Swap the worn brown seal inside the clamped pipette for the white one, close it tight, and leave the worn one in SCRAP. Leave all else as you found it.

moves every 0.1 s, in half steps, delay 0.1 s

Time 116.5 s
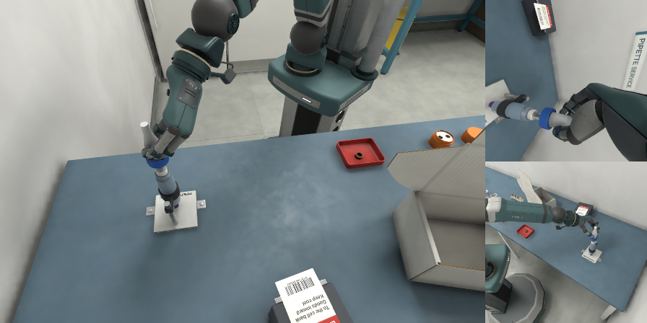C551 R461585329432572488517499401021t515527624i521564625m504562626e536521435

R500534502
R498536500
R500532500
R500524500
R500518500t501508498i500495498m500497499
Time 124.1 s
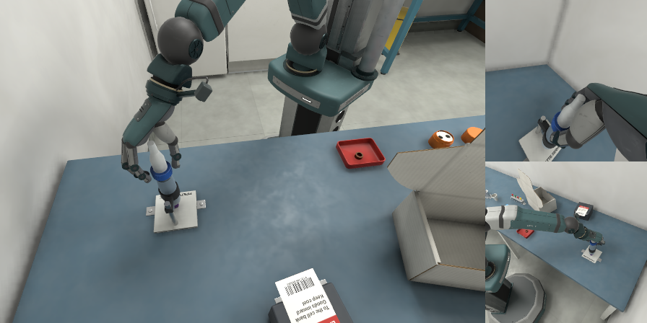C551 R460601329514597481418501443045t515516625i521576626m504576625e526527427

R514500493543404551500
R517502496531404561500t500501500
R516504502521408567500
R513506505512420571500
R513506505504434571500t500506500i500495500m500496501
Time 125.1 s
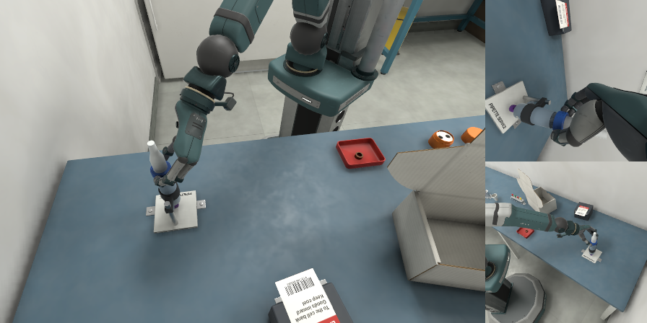C551 R461602330434574491516503401037t515520625i521572625m504573625e533523430

R490492491499558434500t503532489i499481495m500491497
R487492493492574428500t503530490m500492498
R485494494482586430500i499482495m500491498
R484494498472594436500t502526492i499484496m501492499
R485496503462598442500t502523493i500486496m501494499
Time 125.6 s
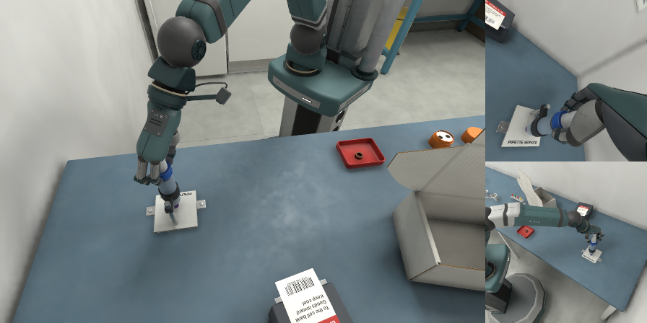C551 R461601329489599507456501410032t515523624i521570625m504570624e526529424

R488498507452596450500t501518496i500490498m501496500
R491498512442592458500t501514497i500493498m500498500
R494502515435582464500t501511498i499496499m500499500
R498504516433566472500t501507499i499499500m500500501
R501504515441548482500m500499500
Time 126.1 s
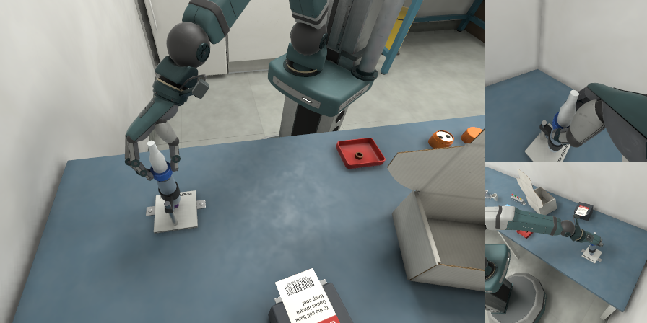C551 R460601329516586452405501470034t515522624i522570625m504571625e528525430

R499504512453530489500t502510498i499496499m500497500
R501502506474516496500m500497499
hold
Rt502511498i500494499m500497499
R500498502500500500500t502514497i500492498m500496499
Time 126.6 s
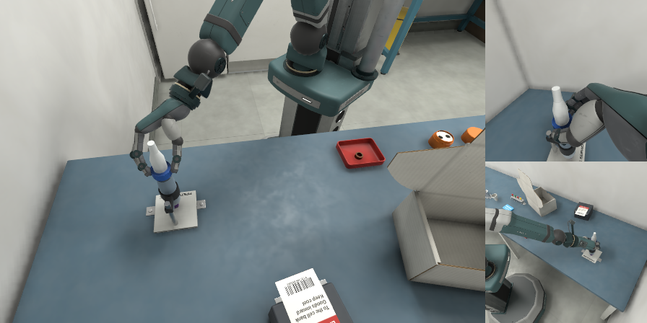C551 R460601330510568427401502489034t515522624i521571625m504572625e530523433

Rt502515497m500495499
hold
R500498500504498501500t501511498i499494499m500497499
R499496498520490503500t500504500i500498500m500499500
R497494493537478507500t500499500i500501500m500501500
R498494489554462515500t500497500i500503500m500504500
R501494486565444521500t500496500i500506500m500506500
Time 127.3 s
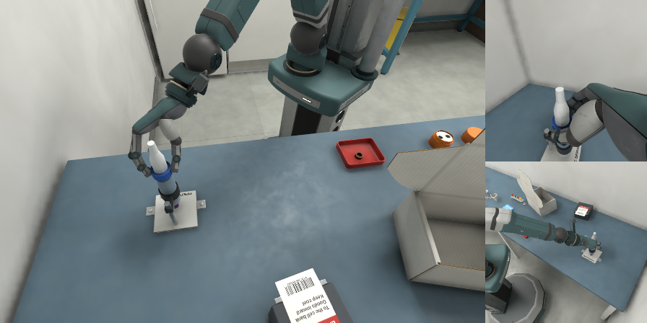C551 R459601330513577438402502482036t515520625i521571626m504572625e530523433

R504494484567426530500t500496499i500506500
R506496485563414539500t500498500
R509498490553406547500
R514500493543404553500
R517502498533406559500
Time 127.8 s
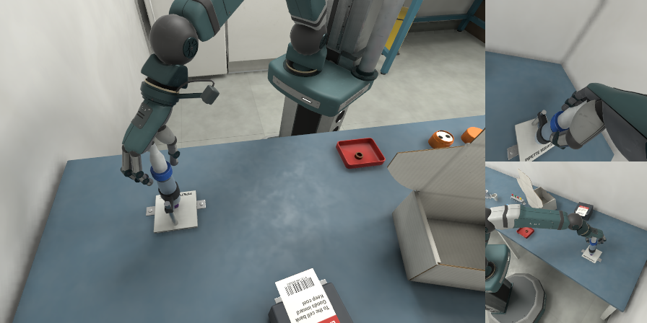C551 R460601329504600498436501423047t515516625i521577626m504577625e525529424

R515504499523410567500
R514506503512420571500
R513506507504434571500t500507500i500495500m500495500
R510506509498452561500
R507506506496470542500t500506500i500495500m500495500
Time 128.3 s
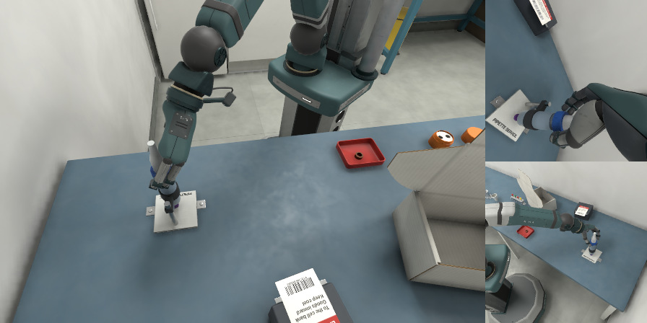C551 R461602329443582497507502400044t515517625i521576626m504576625e531525428

R502502500500494508500t500502499i500499500m500501500
R497496495504516474500t500509498i500495499m500499499
R492494492502540447500t501518495i499489497m500496498
R488492491500558432500t502527492i499484496m500492498
R485492492492574428500t503531490i499483495m500492498
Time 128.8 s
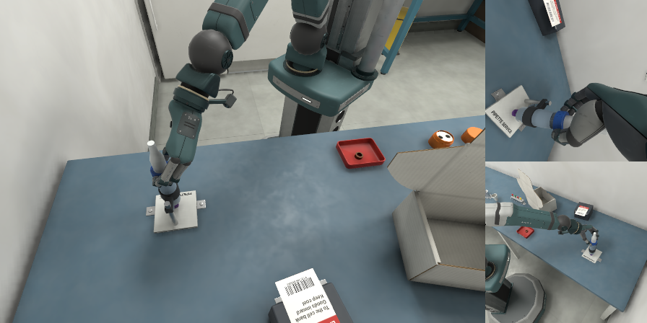C551 R461602330445584498505502400034t515522624i521571625m504572624e531525428

R485492494482586430500i499482495m500492498
R485494501472594436500t503529491i499484496
R487496503462598442500t504526492i499486496m501494499
R488496507452596450500t504522494i499488497m501496500
R491498512442592458500t503518496i500491498m501497500
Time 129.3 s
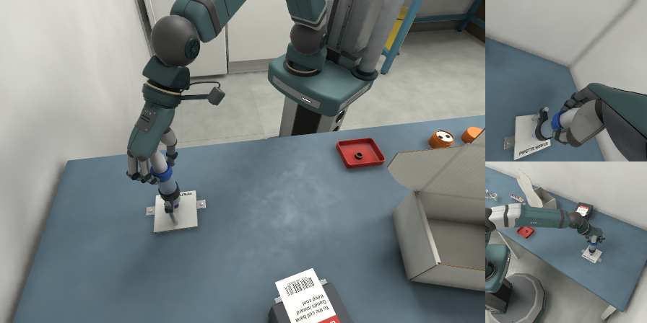C551 R460601329506600497434502425032t514523624i521570625m504570624e525529424

R495502513435582464500t503515497i500493498m500498500
R497504514432566474500t503513497i500494498m500498500
R499504512441548482500t503511498i499496499m500499500
R500502510457530490500t502508498i499497499
R499498504492506498500t500503500i500498500m500499500
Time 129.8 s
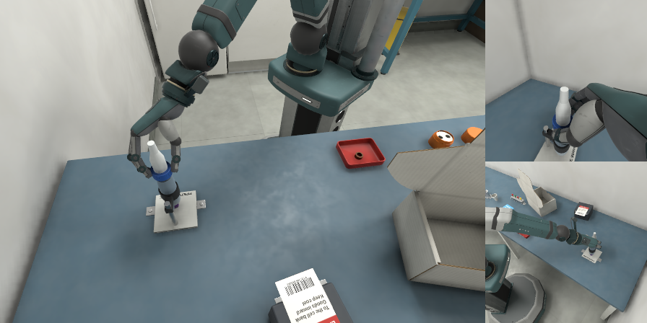C551 R460601330514580441402502479033t514522624i522570625m504571624e530523433

R499496496526484504500t500499500i501500500m500501500
R498494489552462514500t500497500i500502500m500503500
R499494485565444521500t500496500i500505500m500505500
R504494484567426530500t500495499i500506500
R505498487561414539500t500496500i500504500m500502501
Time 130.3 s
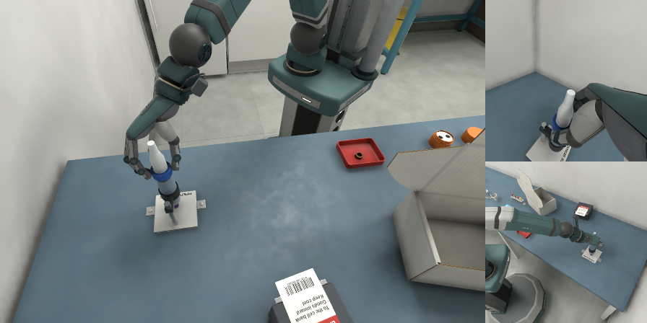C551 R459601330516587454405501468039t515519625i522572625m504574624e527525429

R509498490551408547500t501499500
R514500493541404553500
R517502496533404559500
R516504500523408567500t500501500m500501500
R513506505512420571500
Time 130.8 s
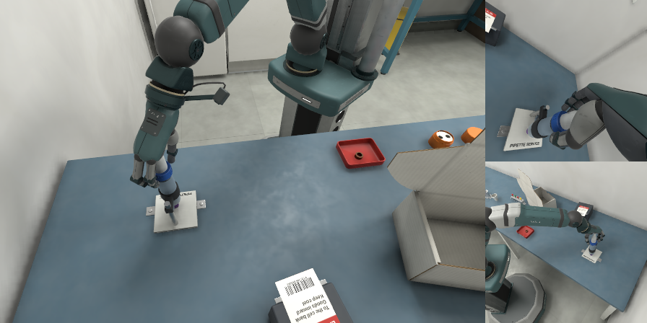C551 R461601329481598508466502406046t515516624i522577625m504577625e526529424

R513506507504434571500t500506500i500495500m500495500
R511506507498452559500t500505500
R507506506496470542500t500505500i500495500m500495500
R500502502498494508500t500500499i499500500m500499500
R495498497504518474500t500509498i499495499m500498499
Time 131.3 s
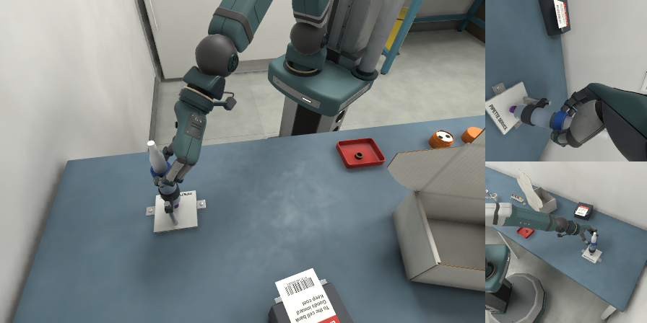C551 R462602330431572489519503402037t515520624i522572625m504572625e533523430

R491494494504538448500t501521495i499487497m500493498
R490492491499556434500t503532490i500480494m501490496
R487492493490574428500
R484494496482588428500t503531490i499481494m500490497
R485494501472594436500t504529491i498483495m500492498
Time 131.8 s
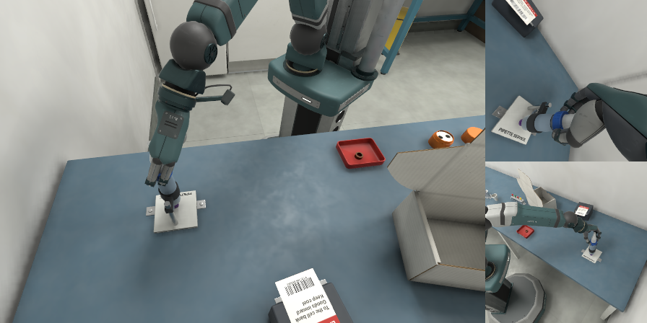C551 R461602329470595508480501402032t514522624i522569625m504570624e528528425

R486496505464596444500t503526493i499485496m500493499
R489498510452596452500t503522494i499488497m501494499
R491500512442592458500t502518496i499490498m500496500
R497502514436580464500t502514497i499493498m500497500
R499504514435566472500t502511498i500494499m500498501
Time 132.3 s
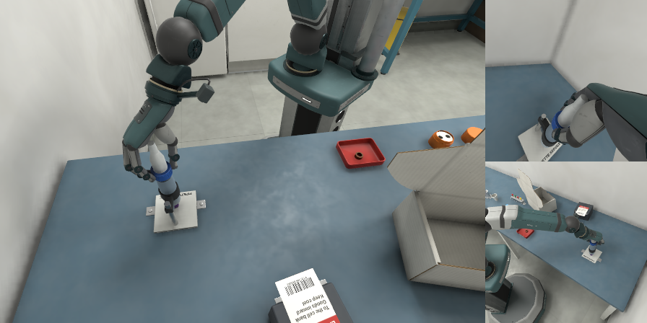C551 R460601329515597479416501445032t515522624i521569625m504570624e527527428

R501504513441548482500t502509499i500496499m501499501
R502502511457528490500t501507499i500497499m500499500
R500498502490506498500t500503499i499499499
R499496496525484506500t500499500i499500500m500500499
R498494489552462514500t500497500i500502500m500502500
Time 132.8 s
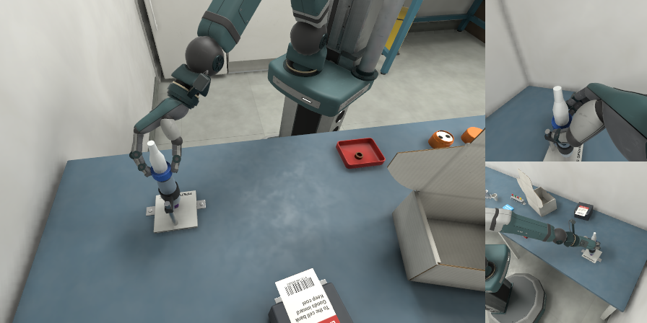C551 R460601330512572432401502486035t515521624i521571625m504571625e530523433

R499494485565444521500t500496500i500505500m500505500
R504496484567428530500t500495500i500506500m500506500
R507498487561414539500t500497500m500504500
R511498490553406547500t500499500
R512500493543404553500t500501500
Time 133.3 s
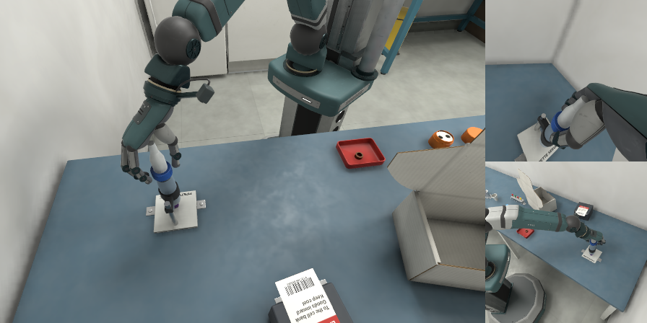C551 R460601329512599488423501436046t515515625i521577625m504577625e525528425

R515502495531406559500
R516502500523410567500
R515506506512420571500
R513508507504434571500t500505500i500495500m500496501
R509506506498452561500
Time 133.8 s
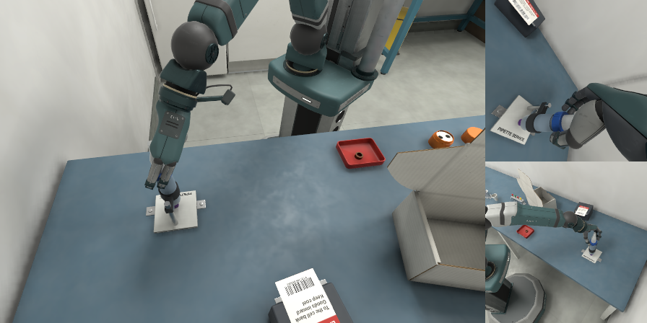C551 R461602329455589503496501400046t515516625i521577625m504577625e529526426

R507504506495468546500t500505500i500495500m500495500
R503504503498484526500t500501500i500499500m500499500
Rt501509498i500495499m501498499
Rt502522495i500487497m501494498
Rt503533489i500480494m501490497
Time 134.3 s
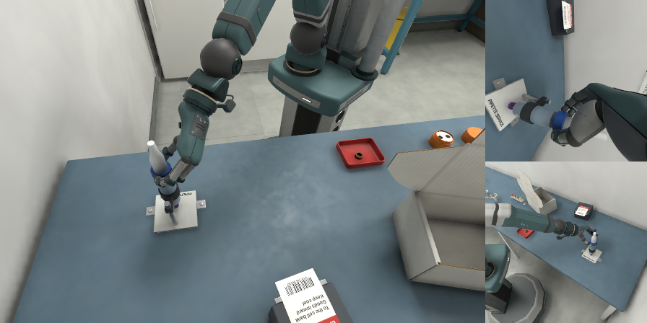C551 R461602330428568486521503402036t515521624i521572625m504573625e533523431

R500500498501502496500t502530490m500491497
R499498498502510482500m500490497
R495496495504522464500t502527492i499483496m500491498
R492494492503540445500t502524493i499485496m500492498
R488492491500558432500t502520495i499488498m500494499
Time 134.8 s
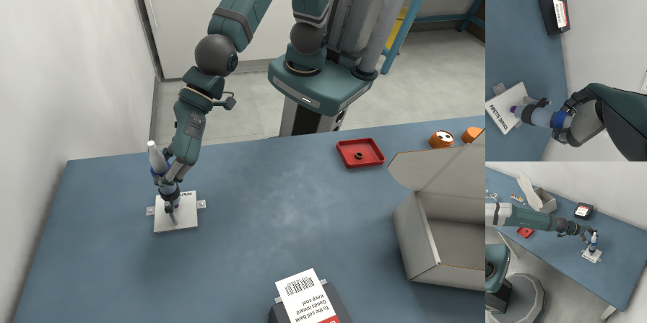C551 R461602330436577493514502401033t515523624i522570625m504571625e532524429

R485494492492574428500t502515496i499492498m500496499
R484494496484586430500t502511498i499494499m500498500
R485496501472594436500t502508499i499496499m500499500
R486496505462598442500i499497499
R489498510452596450500m500499500
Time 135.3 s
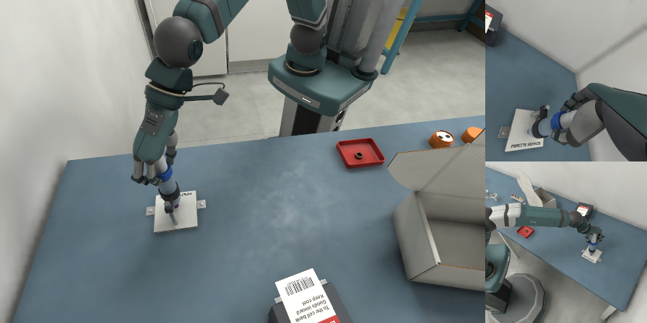C551 R460602329495600505448502414034t515521624i521570625m504570625e525529423

R493500513443592456500
R497502514435580464500t502510498i500495499
R497504514432566474500t502511498m501497500
R499504514441548482500i500494499
R500502510457530490500t502509498i499495499m500497499
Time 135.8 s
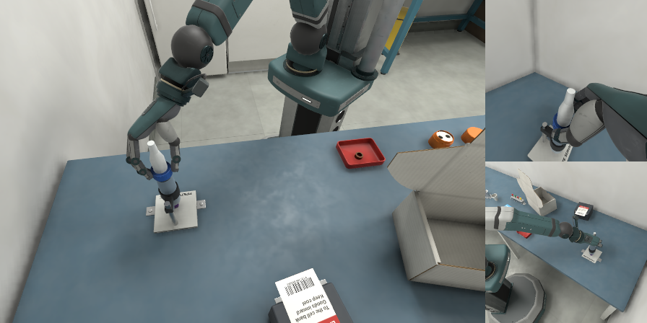C551 R460601330515583446403501475034t515522625i521570625m504571625e529524431

R500498502492506498500t500503500i500498500m500499500
R499496496528484504500t500499500i500501500m499501500
R498494489552462514500t500497500i500503500m500504500
R499494485563444521500t500496500i500505500m500506500
R504494484567428530500t500495500i500505500
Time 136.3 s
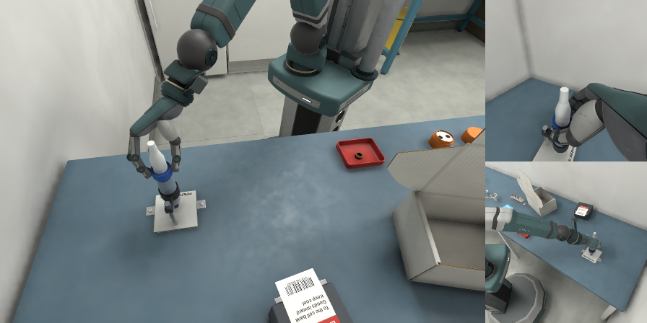C551 R459601330516584448404501473038t515519625i521572626m504573625e529524431

R505496487561414539500t500497500
R509498490553406547500t500499500
R514500493543404553500
R517504496533404561500
R516504500523410567500t500501500
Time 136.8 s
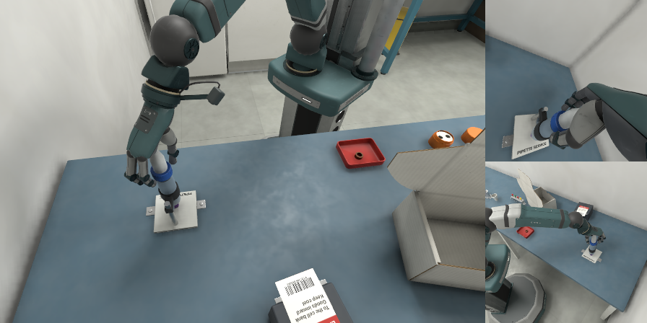C551 R460601329494600505450502413047t515516625i521577626m504578625e525529423

R514506503512420571500
R513506507504434571500t500506500i500494500m500495500
R510506509498452559500
R507506506496470542500t500506500i500494500m500495500
R500502500498494508500t500503499i500498499m500499500
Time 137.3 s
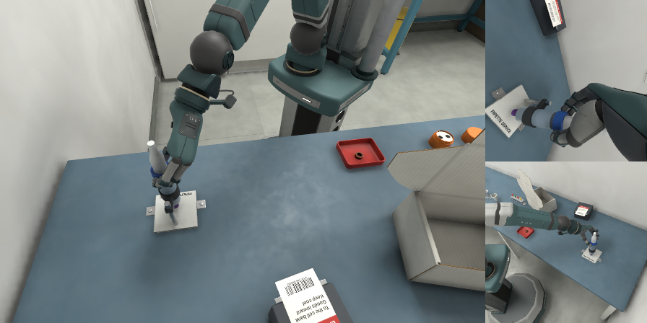C551 R461602330436576492514502401038t515520625i521573626m504574625e532524430

R495496497504518474500t501515497i499491498m500497499
R489494493504538448500t502526492i499484495m500493497
R490492491500558432500t503529491i499481495m500492497
R487492493490574428500t502528491m501492498
R485492494482588430500t502526492m501493499
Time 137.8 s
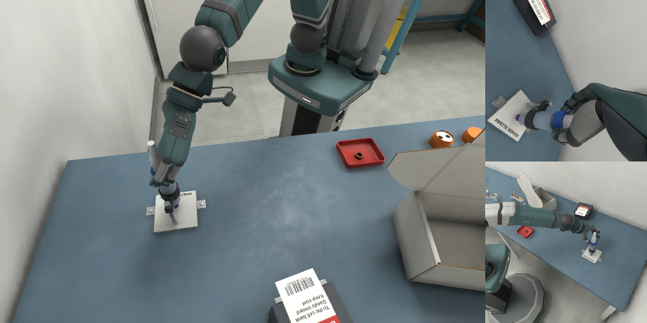C551 R461602329457590504494502400033t515523624i521570625m504571624e529526426

R485494501472594436500t502524493i499485496m501495499
R487496503462596442500t502520495i499488497m500496500
R488496507452596450500t502516497i499491498m500498500
R491500512443592456500t502512497i499493498m500499500
R494502515435580464500t502510498i500495499
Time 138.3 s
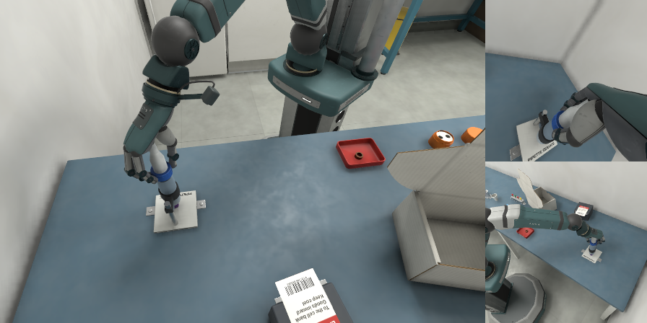C551 R460602329513598486422501438033t514522624i521569625m504570624e525528425

R498502516432566474500t502508498i500496499m500500501
R499502514441546482500t502510498i500495499m500499500
R500502510457530490500t502508499i499495499
R499498504492506498500t500503500i500498500
R499494496525484506500t500499500i500501500m500501500
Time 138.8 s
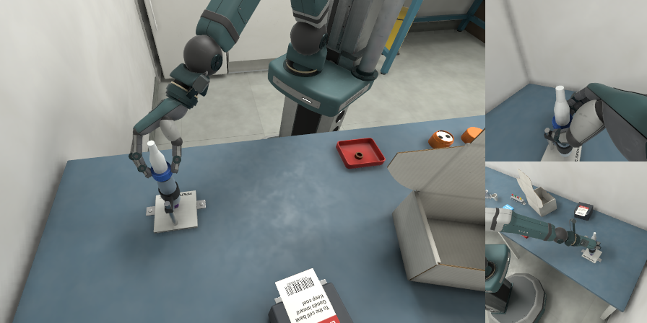C551 R460602330511572431401502486035t515521624i522570626m504572625e530523433

R498494489552462514500t500497500i500503500m500503500
R499494485565444521500t500495500i500505500m500505500
R502496484567428530500i500506500
R505496487561414539500
R511498490553406547500
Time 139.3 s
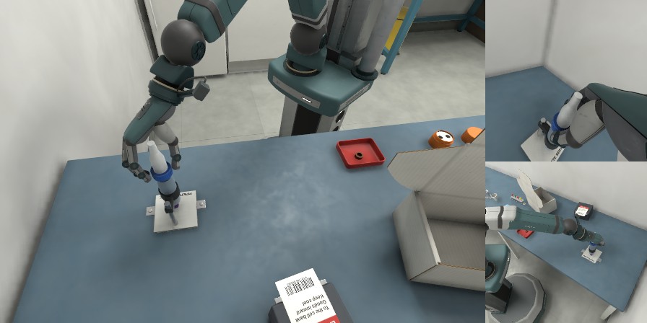C551 R459601329516595475414501450044t515516625i522576626m504576625e526527427

R514500493543404553500t501500500
R515504495533406559500t500501500
R515504499523410567500
R515504506512420571500
R515506508504434571500t500506500i499494500m500496501
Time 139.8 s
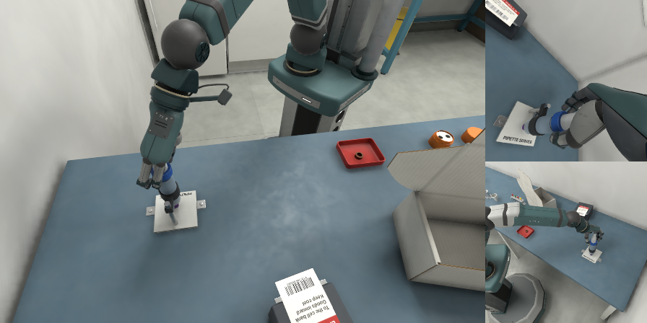C551 R461602329468594507482501402046t515516625i522578626m504577625e528528425

R511508507498452561500
R507506504496470544500t500505499i500494499m500495500
R500500500500494508500t500503499m500499499
R495496497504518472500t501513497i500492498m500497498
R491494494504540448500t502525494i499485497m500493498
